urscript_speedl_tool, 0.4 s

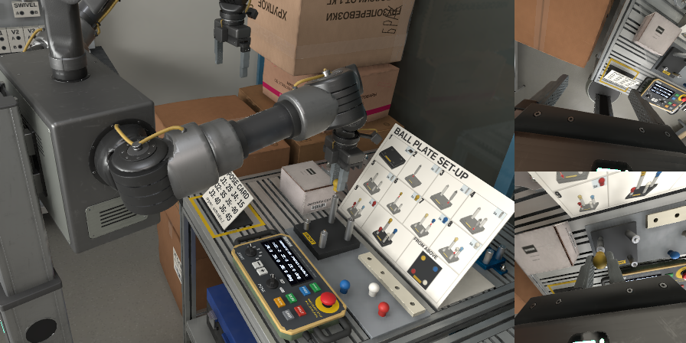R 257 705 1086, 0 100 1, 44 0 -90, 23. L -45 486 1325, 0 100 0, 61 0 -79, 110. Base. Camera 862, 3 53 85, 100 -6 0

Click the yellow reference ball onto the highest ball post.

speedl(in_tool([-0.001, 0.000, 0.028, -0.01, 0.00, 0.00]), a=5) # right
rq_move(255) # right
speedl(in_tool([0.000, 0.000, 0.000, 0.00, 0.00, 0.00]), a=5) # left
rq_move(0) # left
set_base([0.000, 0.000, 0.000])
